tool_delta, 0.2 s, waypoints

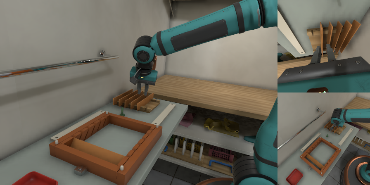R 33 254 817, 3 89 46, -97 -9 22, 20. Camera 345, 2 30 95, 100 -6 0

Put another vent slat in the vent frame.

R459492526517492514500
